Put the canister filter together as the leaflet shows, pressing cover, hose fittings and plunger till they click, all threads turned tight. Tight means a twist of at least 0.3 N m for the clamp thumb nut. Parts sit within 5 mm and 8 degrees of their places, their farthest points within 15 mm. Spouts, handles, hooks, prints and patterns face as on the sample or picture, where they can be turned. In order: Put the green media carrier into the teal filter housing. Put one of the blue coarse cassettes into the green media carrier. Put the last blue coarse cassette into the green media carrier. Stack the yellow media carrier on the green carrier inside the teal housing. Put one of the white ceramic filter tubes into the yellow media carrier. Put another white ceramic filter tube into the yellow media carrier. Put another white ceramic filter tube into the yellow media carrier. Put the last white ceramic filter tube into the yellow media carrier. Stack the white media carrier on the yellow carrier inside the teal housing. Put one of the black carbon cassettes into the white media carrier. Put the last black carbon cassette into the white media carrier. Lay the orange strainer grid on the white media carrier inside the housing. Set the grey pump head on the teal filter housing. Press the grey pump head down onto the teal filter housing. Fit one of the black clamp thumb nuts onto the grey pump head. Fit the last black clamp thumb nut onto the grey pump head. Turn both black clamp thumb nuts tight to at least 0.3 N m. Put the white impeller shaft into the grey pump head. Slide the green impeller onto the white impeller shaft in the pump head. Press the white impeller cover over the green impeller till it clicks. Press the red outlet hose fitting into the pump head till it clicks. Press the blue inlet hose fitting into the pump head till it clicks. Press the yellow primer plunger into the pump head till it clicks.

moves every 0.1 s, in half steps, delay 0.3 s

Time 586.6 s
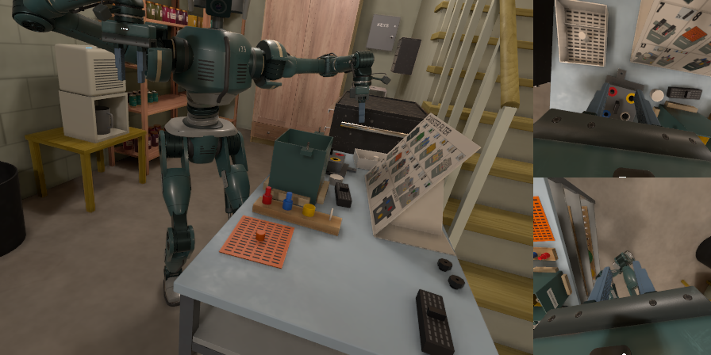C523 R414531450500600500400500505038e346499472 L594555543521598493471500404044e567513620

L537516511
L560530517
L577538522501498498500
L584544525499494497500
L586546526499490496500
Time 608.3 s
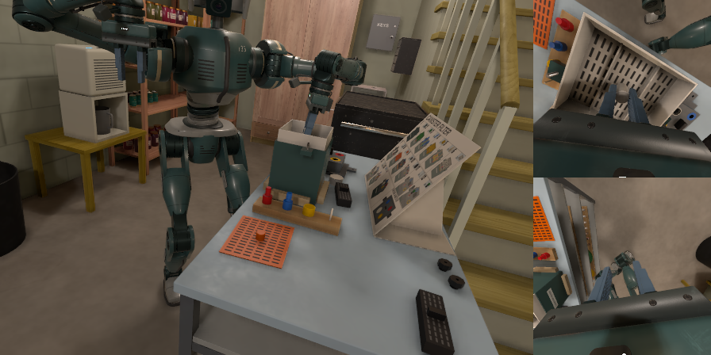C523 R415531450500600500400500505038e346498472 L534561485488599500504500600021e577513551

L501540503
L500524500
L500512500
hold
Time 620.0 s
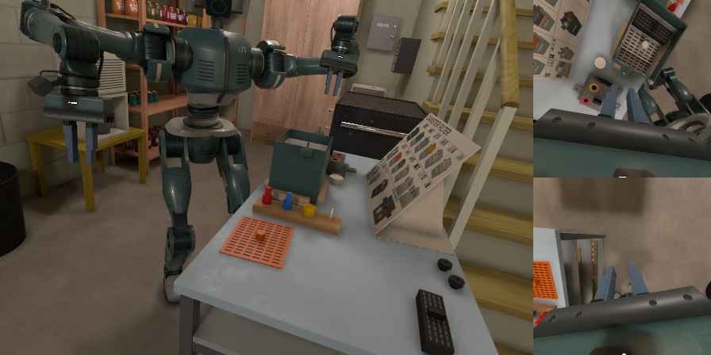C523 R410566396503599484400503499024e358505460 L553531515494598480400495506018e579509591

hold
B501498504
B502494511
B503490520
B504486528
B505482535
B506479542
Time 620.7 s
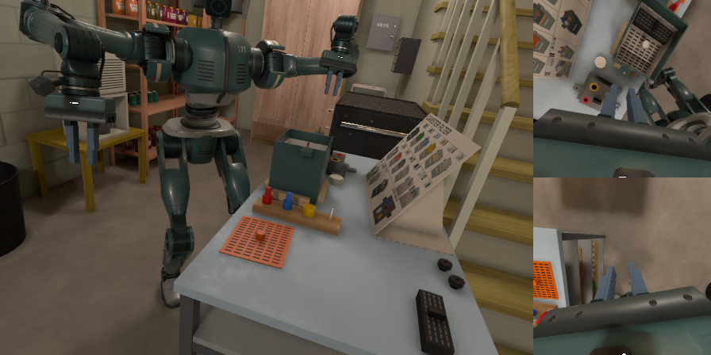C523 R412565394503599484400503497024e359505458 L553531516494598480400495504018e578509592

B507476549
B509473555
B510470560
B511468565
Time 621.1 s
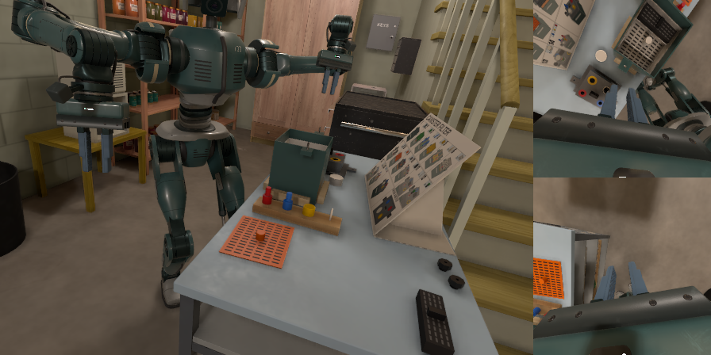C523 R424565386505599484401503487024e365505444 L551531521496598479400495494018e568509600

B511466569
B512465571
B512464573
B513463575
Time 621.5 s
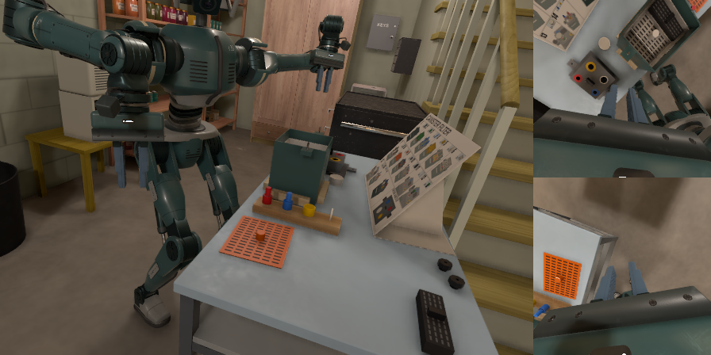C523 R446566375507599485405503469024e378505421 L547531531500598479403495476018e550509611

B513463575
B512463574
B512464573
B512466571
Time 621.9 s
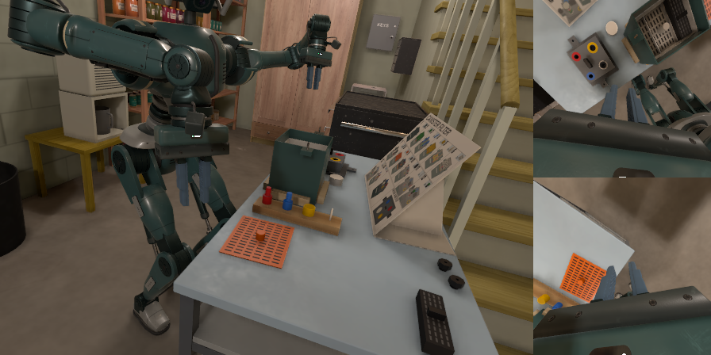C523 R472566368510599487413503452024e399505396 L541531540504598479410495458018e525509620

L502500501 B511467567
B510469563
B509471558
B509474553
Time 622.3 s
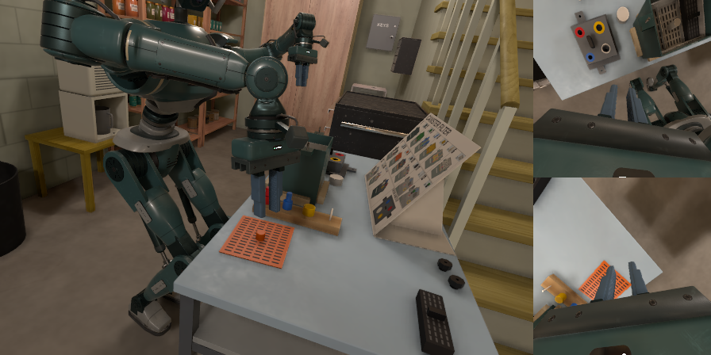C523 R504565366513599490426503433024e426505378 L532531549509598481421495438018e498509624

B508477546
B506480540
B504484533
B503488525
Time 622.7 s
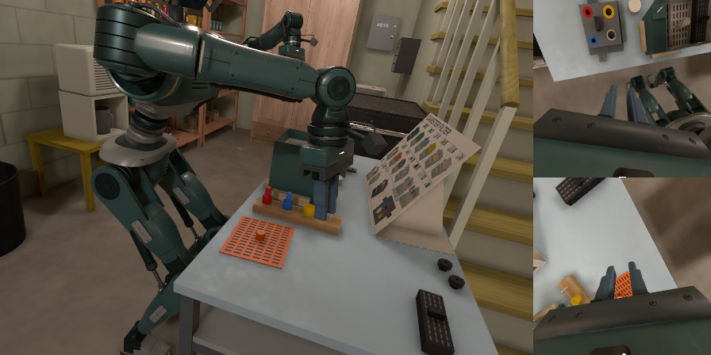C523 R532566370515599493441503419024e450505367 L522531556512598483436495423018e477509622

B503491517
B502495509
hold
hold
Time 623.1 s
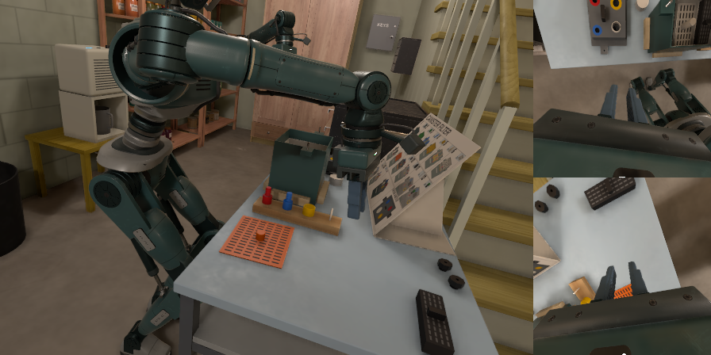C523 R546566375515599494450503413024e464505363 L516531558514598484444495417018e465509619

hold
hold
hold
R514508490499498497500
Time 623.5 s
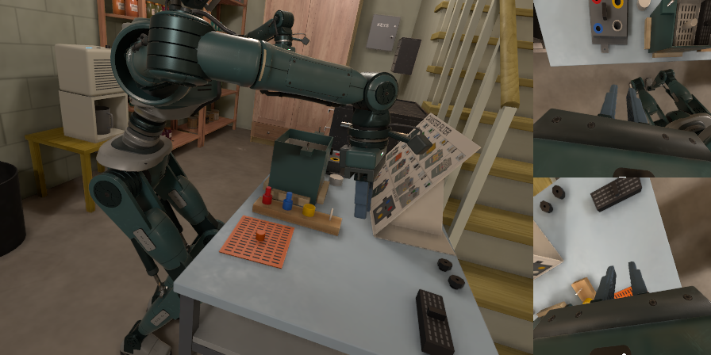C523 R548565376515599494451503413024e467505362 L516531558514598484445495416018e463509619

R530520481498498495500
R547536468495496490500
R561548458493494483500
R569554454489490477500
R571556455486490474500
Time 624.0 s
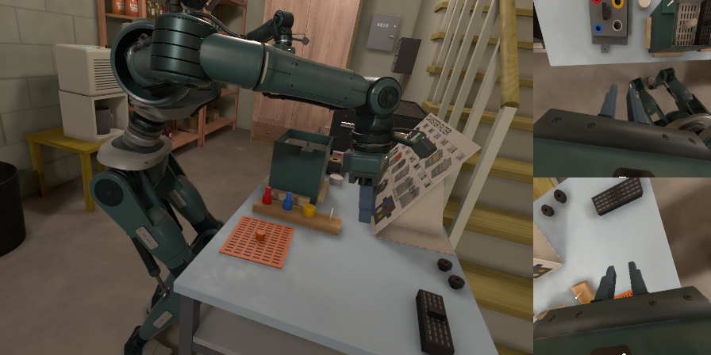C523 R551568374517598494452503412024e469506363 L516531558514598484445495416018e463509619

R571556453486490472500
R571554453486490474500
R566550457486490478500
R560546462489492482500
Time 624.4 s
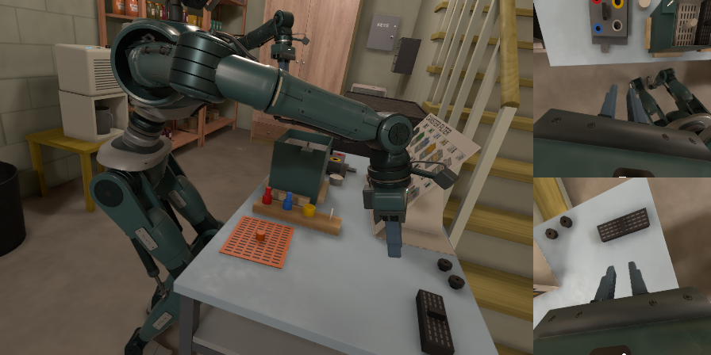C523 R566579364532594488458503409024e475511366 L516531558514598484445495416018e463509619

R547534470494496487500
R530522481496498492500
R516510491
R505504498499500497500
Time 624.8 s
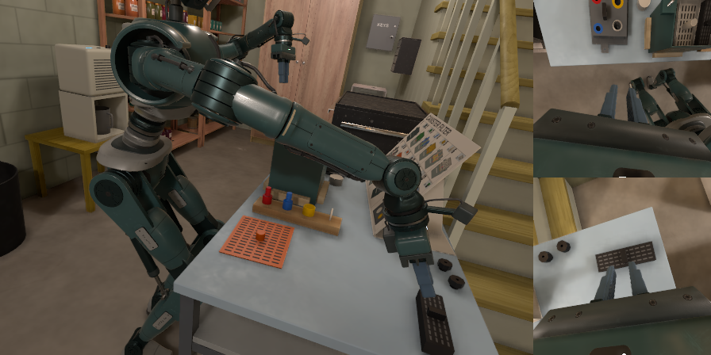C523 R580590355548586483465501406024e483520371 L516531558514598484445495416018e463509619

hold
hold
R502512501
R502526501
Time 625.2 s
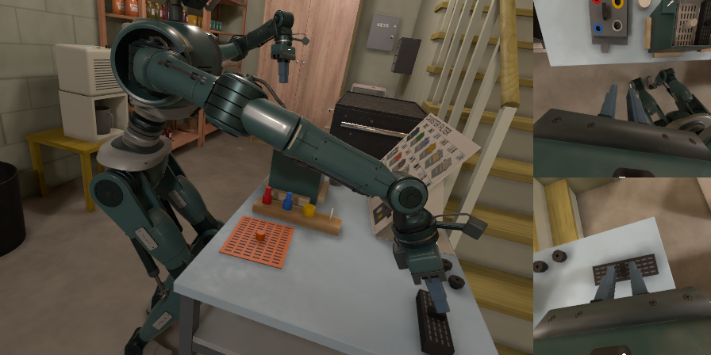C523 R584593352551584482466501406024e486523374 L516531558514598484445495416018e463509619

R500528500
R500520500
R499512502
hold
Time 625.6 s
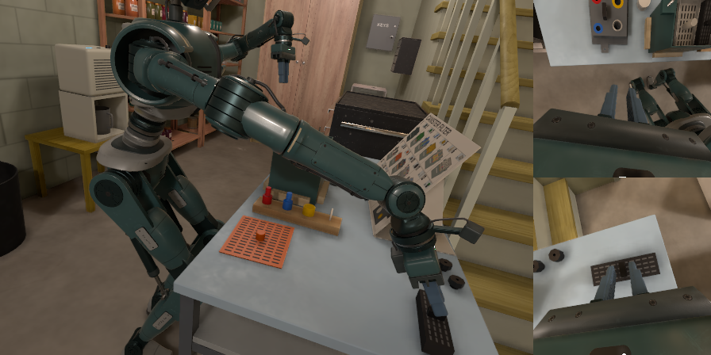C523 R584596352551584482466501406024e486525375 L516531558514598484445495416018e463509619

hold
R501500498500500500483
hold
hold
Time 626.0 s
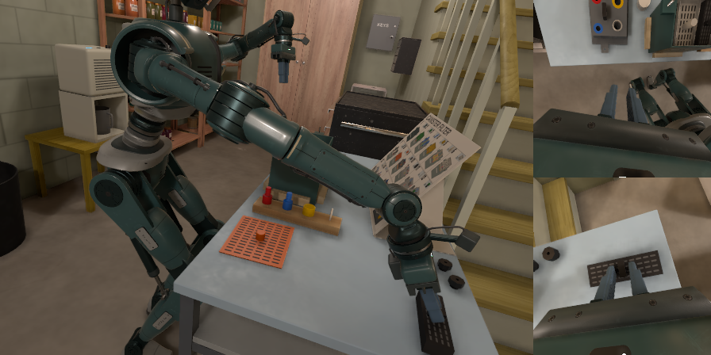C523 R584599352551584482466501406024e487527375 L516531558514598484445495416018e463509619

hold
hold
hold
R500500500500500500495
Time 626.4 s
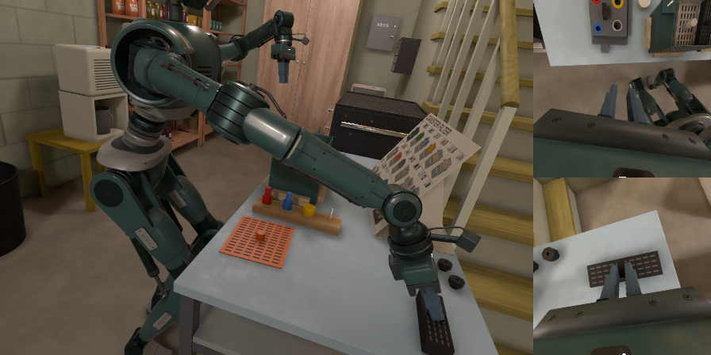C523 R584599352551584482465501406012e487527375 L516531558514598484445495416018e463509619

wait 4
R500482500
R499462504
R495452521
R489452543e483450481
R484448564e481446483
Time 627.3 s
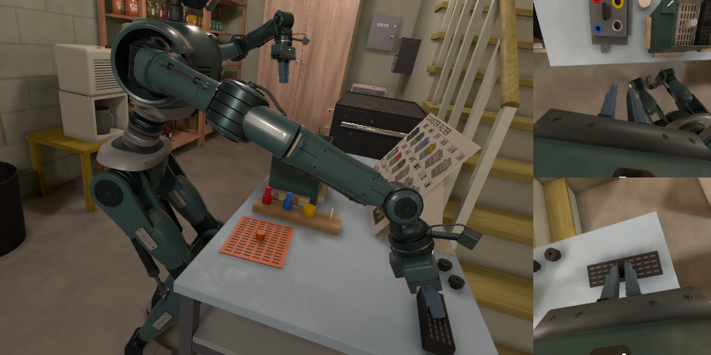C523 R584596352551584482465501406011e487526375 L516531558514598484445495416018e463509619

R480444582
R478442594500498500500
R477442596500494500500
R477444596499484502500
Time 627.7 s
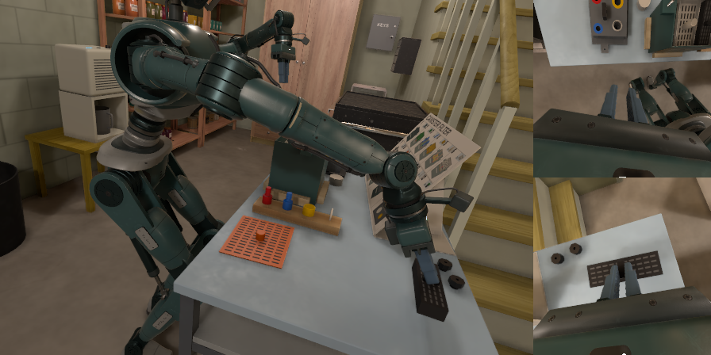C523 R581585363551584482465501406011e483516371 L516531558514598484445495416018e463509619

R479444597499474502500
R479444597502466501500e487474495
R479446598502462501500e490474499
R479448598500460500500e492480499
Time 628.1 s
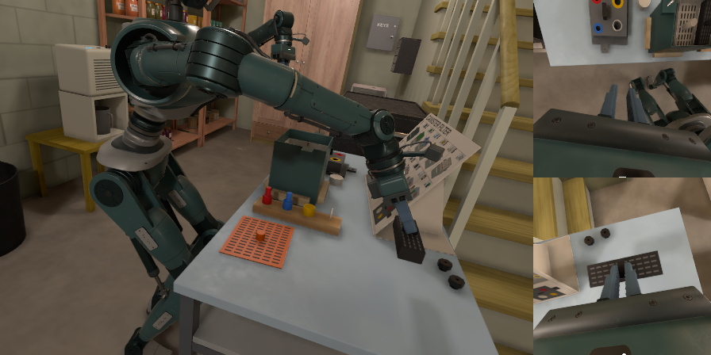C523 R576573384552584485473500404011e479508369 L516531558514598484445495416018e463509619

R479450597500456500500e499482504
R477452596502452501500
R475454595502448501500
R475458595500448500500
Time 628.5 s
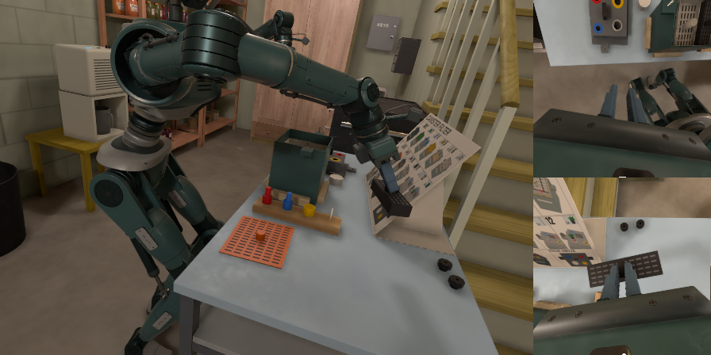C523 R571561405554584501502500400011e477503368 L516531558514598484445495416018e463509619

R474464595500448500500
R469478595500448500500
R467490594500448500500e518496515
R465494596502450501500e524496521
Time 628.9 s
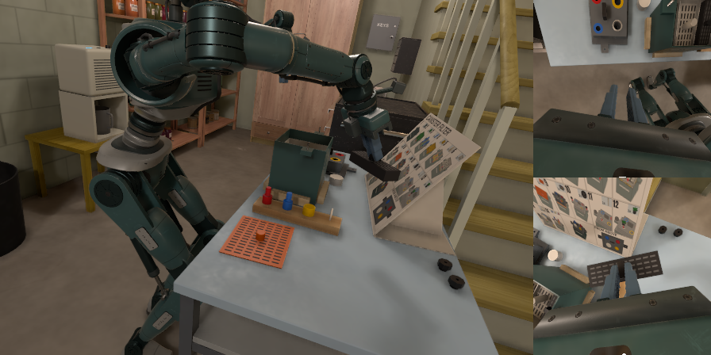C523 R567552423551584519535500406011e478500370 L516531558514598484445495416018e463509619

R463494599502450501500e529500525
R460498603500452500500e534500531
R460498603500458500500
R459496604500462500500
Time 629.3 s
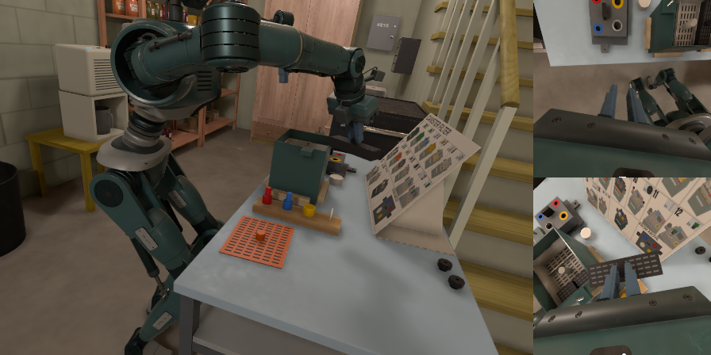C523 R559549444540584537568500427011e482499373 L516531558514598484445495416018e463509619

R461498605500466500500
R461500605502470501500
R462502603502476501500
R463506599500486500500e533484562
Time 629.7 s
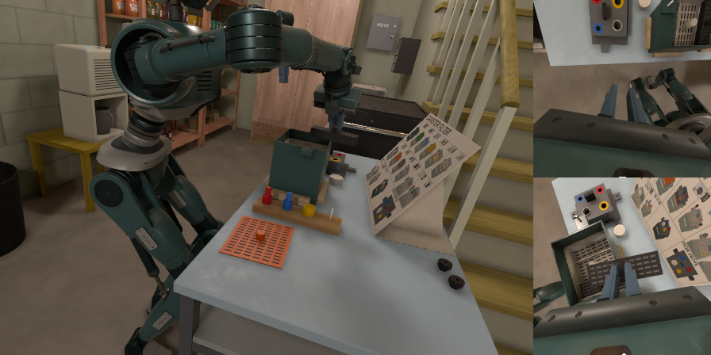C523 R549548470523584549590500456011e490499382 L516531558514598484445495416018e463509619

R466510592
R476514568
R486516542
R494510517
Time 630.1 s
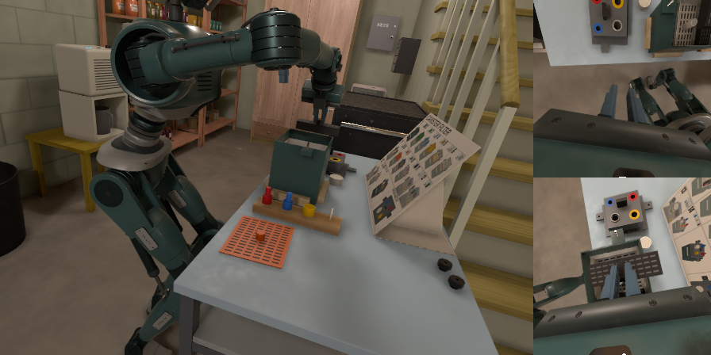C523 R541549492516584552595501470011e499498395 L516531558514598484445495416018e463509619

hold
R500500500
hold
R500504500
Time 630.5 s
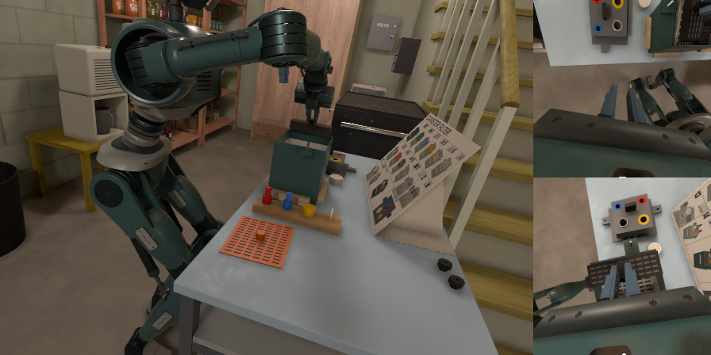C523 R538552500516584552595500470011e502497402 L516531558514598484445495416018e463509619

R500520500
R500538500503500499500
R500544500
R500540500
R500532500
R500528500
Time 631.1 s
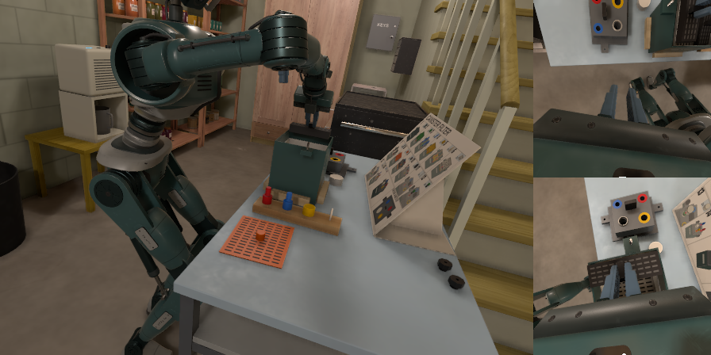C523 R538556500516584552595500470011e503499402 L516531558514598484445495416018e463509619

R500530500
R500534500
R500534500
R500528500
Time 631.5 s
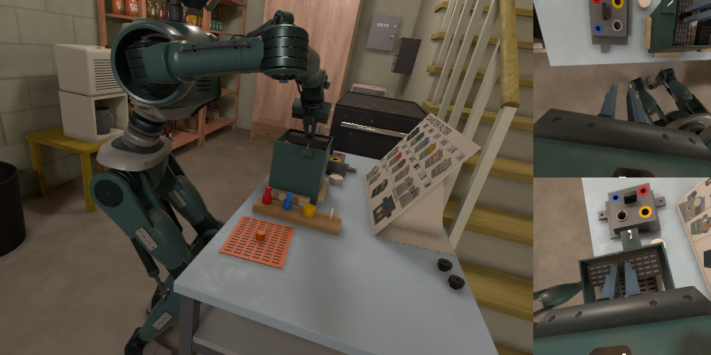C523 R539564500516583553595500470011e504502403 L516531558514598484445495416018e463509619

R500522500
R500520500e502502505
R500512500
hold
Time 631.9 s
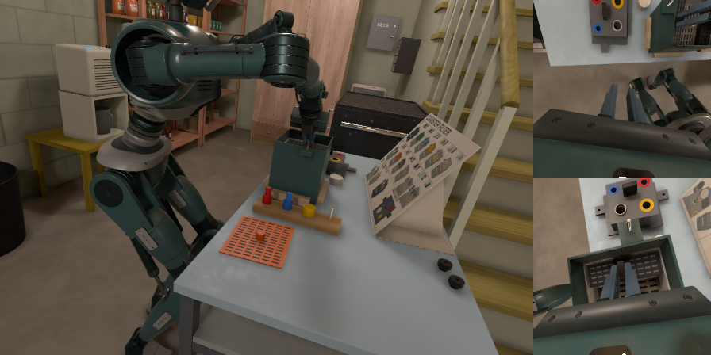C523 R539570500516583553595500470011e505506403 L516531558514598484445495416018e463509619

hold
R500502500500500500510
R500502500500500500507
hold
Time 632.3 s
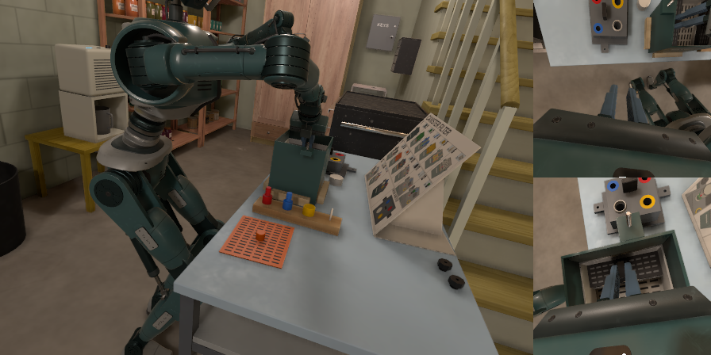C523 R539573500516583553595500470011e505506404 L516531558514598484445495416018e463509619

hold
hold
hold
R500482500
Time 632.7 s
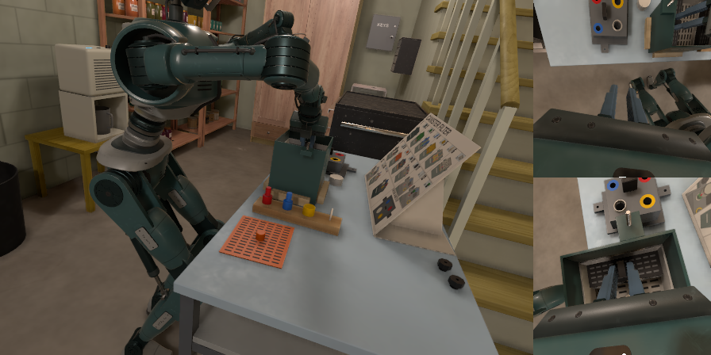C523 R539574500516583553595501470018e505506404 L516531558514598484445495416018e463509619

R499462497
R492440487
R483430471
R470436445497500501500
R457452424497502503515
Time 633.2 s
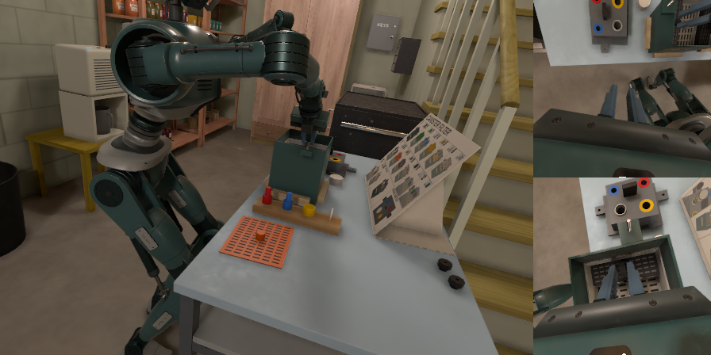C523 R539570500516583553595500470018e505504403 L516531558514598484445495416018e463509619

R448468412491506507500
R444484404485510512500e443476433
R443494402482514515500e442478442
R443500402480518516500e442484446
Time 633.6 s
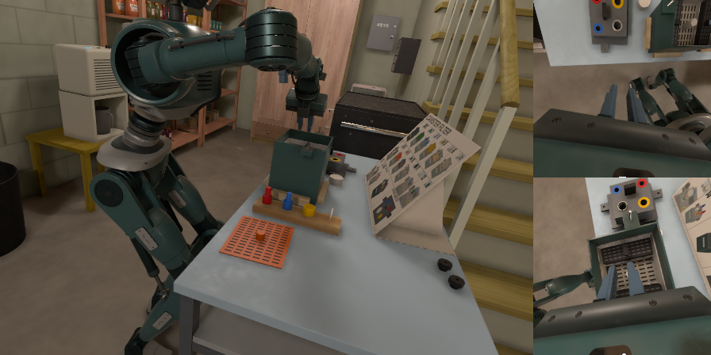C523 R531556486516585551595501469023e497498391 L516531558514598484445495416018e463509619

R444506400475520517500e446486454
R447508403473522518500
R459512412475522517500
R469518417476520513500
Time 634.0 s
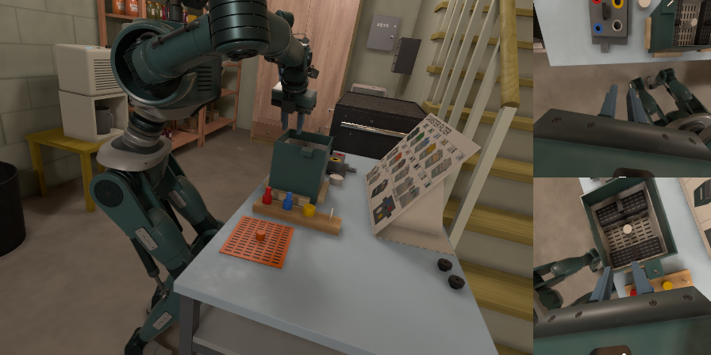C523 R518554465512592537590505457033e484494378 L516531558514598484445495416018e463509619

R480528412476518513500
R484538401475520512500e463514472
R487546398478518509500e459520471
R486550400480516508500
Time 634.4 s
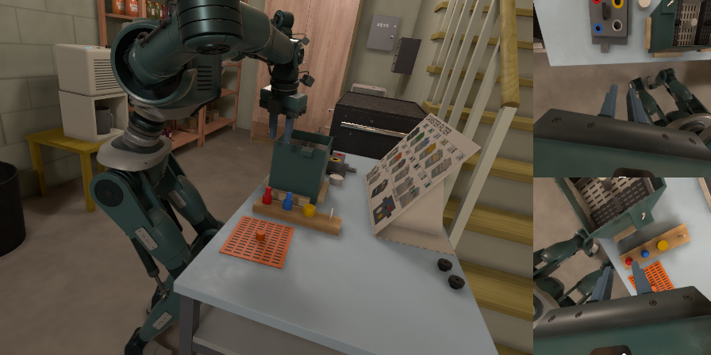C523 R510557446506598519582505443033e474493370 L516531558514598484445495416018e463509619

R488560407485512506500
R489568416490506503500
R490578425e454558473
R493586436e457560477
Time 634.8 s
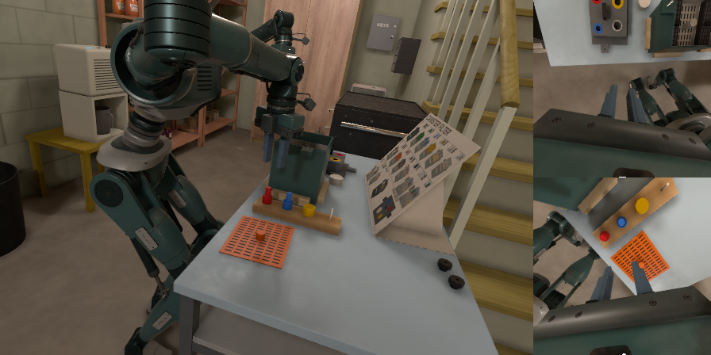C523 R507567424501600503574501432033e465498363 L516531558514598484445495416018e463509619

R493592453e473548486
R496588469
R500570483
R500546494e506520500
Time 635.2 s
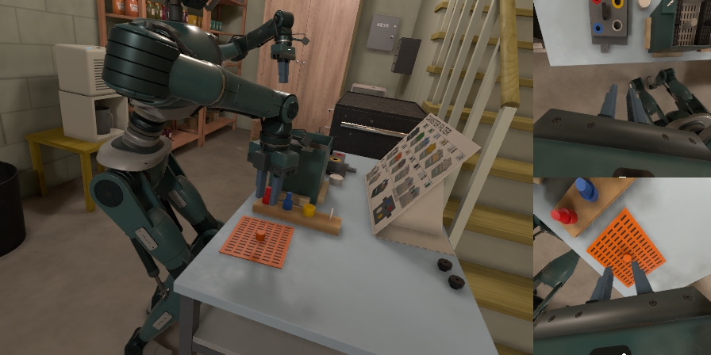C523 R505585409500600501573501431033e455511357 L516531558514598484445495416018e463509619

R500522500
hold
hold
hold
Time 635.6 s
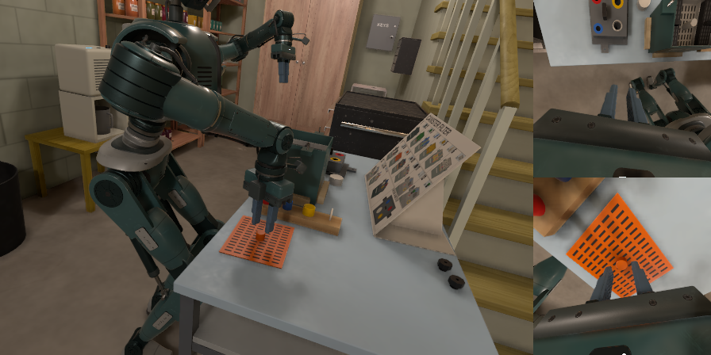C523 R505599406500600500573501431033e455516356 L516531558514598484445495416018e463509619

hold
R498516499500502500500
R498530499
R500530500
R500524500
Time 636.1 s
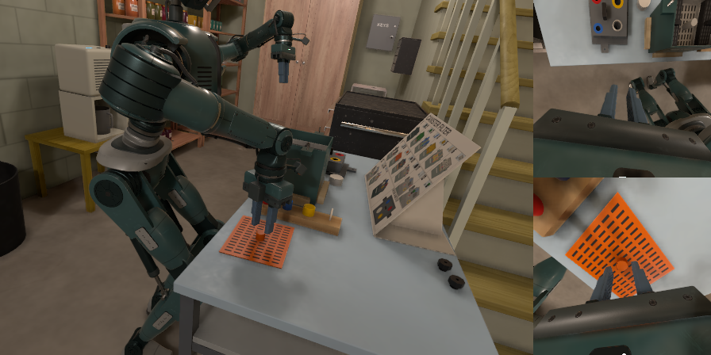C523 R505599406500600501572500431033e455517356 L516531558514598484445495416018e463509619

hold
R500504500
hold
R500500500500500500480
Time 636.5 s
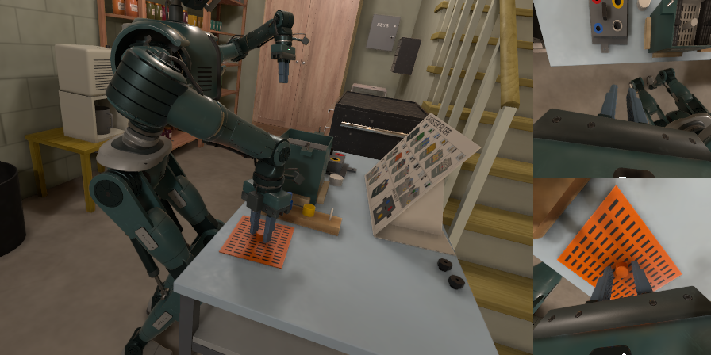C523 R504605406500600500572500431033e457518357 L516531558514598484445495416018e463509619

hold
hold
hold
hold
hold
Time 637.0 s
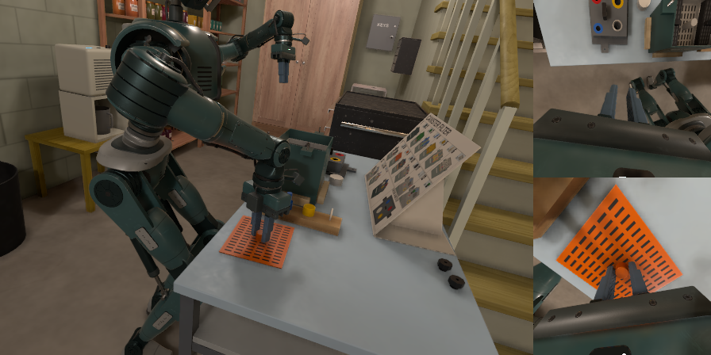C523 R504605406500600500572500431022e457518357 L516531558514598484445495416018e463509619

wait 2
R500482500
R499460502
R501432503
R502412505
R506400513
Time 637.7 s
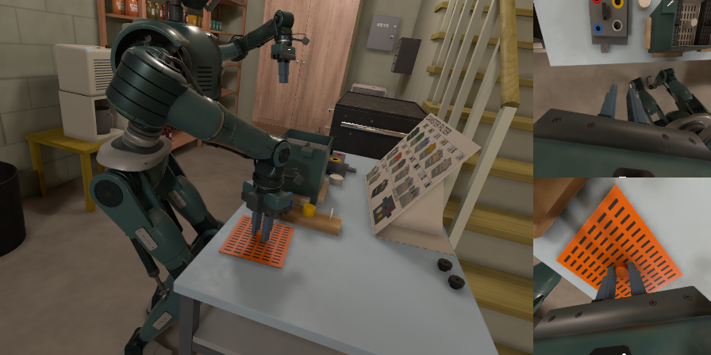C523 R504604406500600500572500431022e457518357 L516531558514598484445495416018e463509619

R509396522
R514398532e526464511
R521402543500502500500e544456520
R525412555e555454525
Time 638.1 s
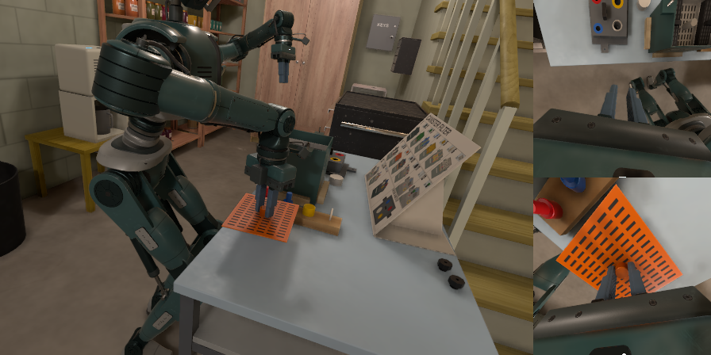C523 R505586407500600501572500431022e453515356 L516531558514598484445495416018e463509619

R530420567500502500500
R534430578500502500500
R538442585500502500500
R539454590500504500500
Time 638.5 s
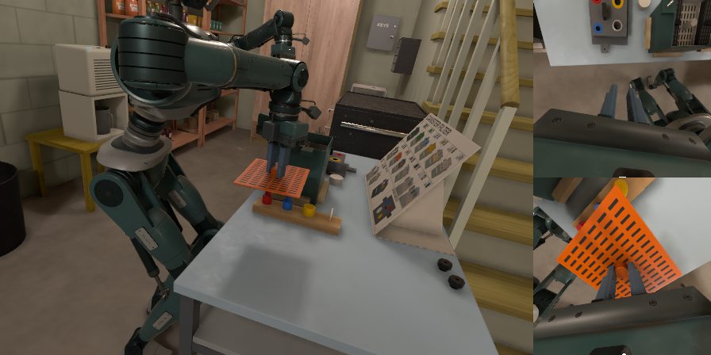C523 R509565417500600500571500430022e461506359 L516531558514598484445495416018e463509619

R542462593e573458570
R542470597501502498500e569462577
R542478599501502498500e565470582
R537488600e561480587
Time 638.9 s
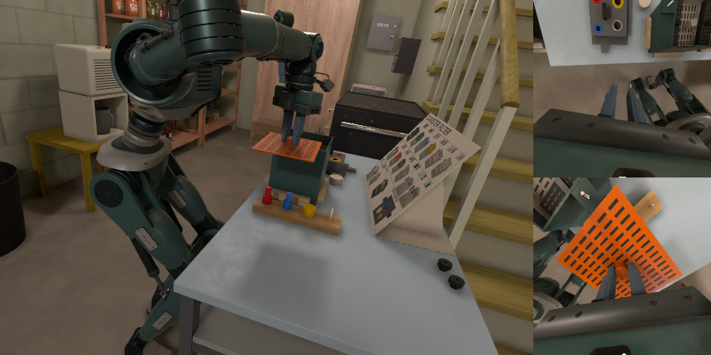C523 R517552435500600499570500428022e478497371 L516531558514598484446495416018e463509619

R534498603502502501500e556488589
R530506603
R526514602501502498500
R524528595501502498500
